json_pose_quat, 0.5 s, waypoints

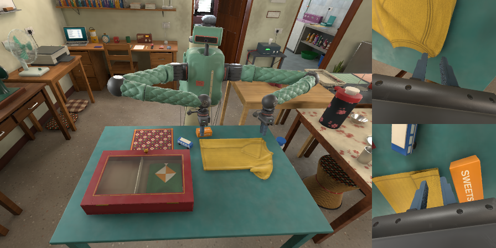R 615 -73 67, 25 0 -97, -97 1 -25, 26. L 617 326 67, 26 0 -97, -97 0 -26, 26. Base. Camera 1438 -239 813, -77 6 -63, 5 100 3
{"right": {"position": [0.615, -0.073, 0.067], "rotation": [0.090, -0.699, 0.704, -0.089], "gripper": 0.026}, "left": {"position": [0.617, 0.326, 0.067], "rotation": [0.091, -0.701, 0.701, -0.091], "gripper": 0.026}, "base": [0.000, 0.000, 0.000]}

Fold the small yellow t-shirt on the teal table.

{"right": {"position": [0.626, -0.074, 0.079], "rotation": [0.079, -0.703, 0.702, -0.079], "gripper": 0.030}, "left": {"position": [0.628, 0.323, 0.088], "rotation": [0.081, -0.702, 0.703, -0.081], "gripper": 0.037}}
